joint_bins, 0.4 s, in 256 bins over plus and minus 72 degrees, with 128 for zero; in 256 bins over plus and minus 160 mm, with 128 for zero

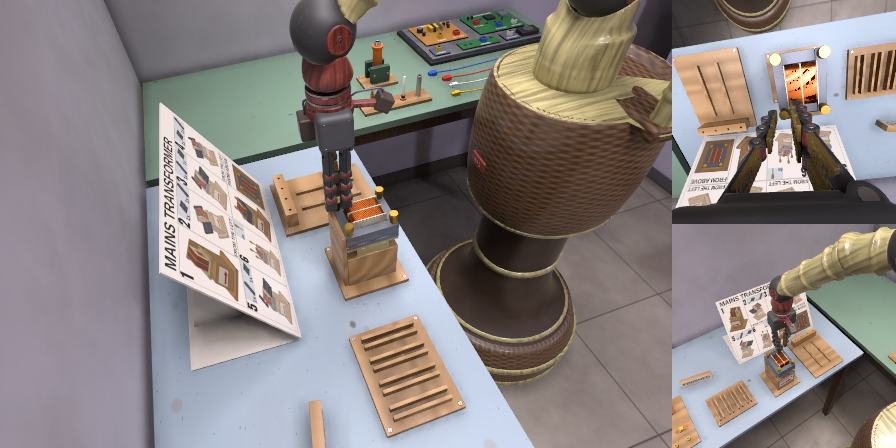R joints -18 16 34 86 0 44 18, 581 183 184, 0 0 -100, 0 100 0, 21. Torso joints 250. Base. Camera 669 705 680, -11 -67 -73, -97 22 -6

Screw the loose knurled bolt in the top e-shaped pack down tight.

128 128 128 128 128 127 40 40 128 128 128 128
